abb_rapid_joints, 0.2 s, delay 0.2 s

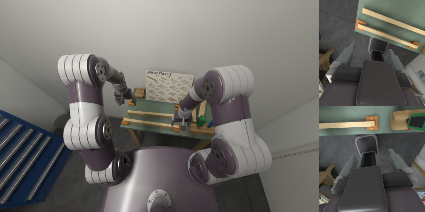R joints -11 3 42 116 0 19 11, 316 -138 242, 0 0 -100, 0 -100 0, 94. L joints 4 25 15 102 0 38 -4, 444 217 295, 0 0 -100, 0 -100 0, 94. Torso joints 861. Base. Camera 2 -1 905, 57 0 -82, 0 -100 0
T_ROB_R: MoveAbsJ [-11.1,3.3,42.2,115.9,0.0,18.7,11.2], vmax, fine, tool0;
T_ROB_R: g_MoveTo 94.0;
T_ROB_L: MoveAbsJ [4.1,25.3,14.5,101.9,0.0,38.3,-4.2], vmax, fine, tool0;
T_ROB_L: g_MoveTo 94.0;
Set_torso [860.6];
Set_base [0.0,0.0,0.0];

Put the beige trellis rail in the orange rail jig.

T_ROB_R: MoveAbsJ [-11.0,3.1,42.3,116.0,0.0,18.6,11.0], vmax, fine, tool0;
T_ROB_L: MoveAbsJ [4.1,25.1,14.5,102.0,0.0,38.3,-4.1], vmax, fine, tool0;
Set_base [89.1,9.3,-2.9];
